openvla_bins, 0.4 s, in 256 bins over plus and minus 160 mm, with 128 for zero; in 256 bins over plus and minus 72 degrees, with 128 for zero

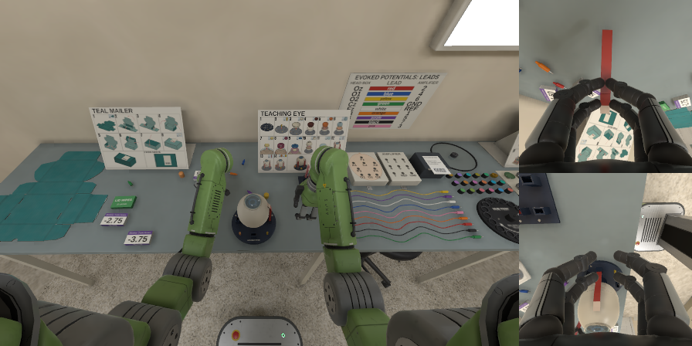R 151 131 725, -13 63 76, 1 77 -64, 24, tips 19 -20 147, 18 20 147, -18 20 147, -18 -20 147. L -210 51 827, -33 33 88, -68 56 -47, 0, tips 18 7 147, 18 -9 147, -18 -14 147, -18 13 146. Base. Head 0 50. Camera 789, 0 -64 -77

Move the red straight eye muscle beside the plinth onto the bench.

128 128 128 128 128 128 48 128 128 128 128 128 128 128 128 128 128 128 128 109 134 133 148 140 164 0 128 128 128 128 128 128 128 128 128 128 128 128 128 128 128 128 128
